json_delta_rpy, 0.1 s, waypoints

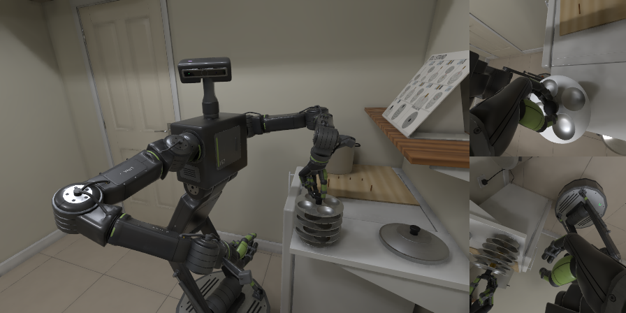R 331 -208 974, 4 100 5, -12 6 -99, 17, tips 15 31 124, 23 63 125, 6 63 125, -10 40 66, -21 39 60. L 439 65 1030, 27 -20 -94, 73 -59 33, 27, tips 16 -26 124, 24 -69 125, 6 -68 125, -10 -43 56, -22 -41 51. Base. Camera 636 -702 1450, -55 76 -34, 82 57 -4

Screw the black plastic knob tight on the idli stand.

{"right": {"position": {"x": -0.1, "y": 0.1, "z": 0.2}, "rotation": {"roll": 0.3, "pitch": -0.1, "yaw": -0.3}, "middle": {"middle_x": -0.1, "middle_y": 0.7, "middle_z": -0.6}, "ring": {"ring_x": 0.0, "ring_y": 0.0, "ring_z": -0.5}, "little": {"little_x": 0.2, "little_y": -0.1, "little_z": 0.0}}, "left": {"position": {"x": -0.1, "y": -0.6, "z": 0.0}, "rotation": {"roll": 0.4, "pitch": -0.3, "yaw": 0.1}, "grip": 0.30, "thumb": {"thumb_x": 0.1, "thumb_y": 2.2, "thumb_z": 0.0}, "index": {"index_x": 0.2, "index_y": -2.2, "index_z": 0.1}, "middle": {"middle_x": 0.0, "middle_y": -2.3, "middle_z": 0.2}, "ring": {"ring_x": -0.2, "ring_y": -0.4, "ring_z": -0.2}, "little": {"little_x": 0.4, "little_y": -0.1, "little_z": 0.5}}, "base": {"forward": -0.1, "left": -0.1, "turn_left": 0.0}}
